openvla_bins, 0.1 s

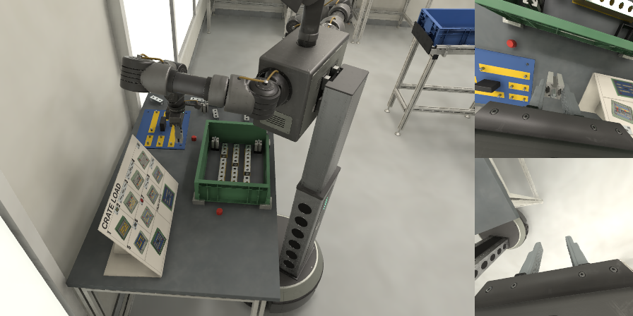R 269 -460 1947, -5 72 69, 17 -67 72, 46. L -246 -106 1465, -5 73 69, -2 68 -73, 29. Base. Camera 1096, 5 -73 -68

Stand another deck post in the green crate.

128 128 128 128 128 128 107 145 122 127 128 138 138 0 128 128 128
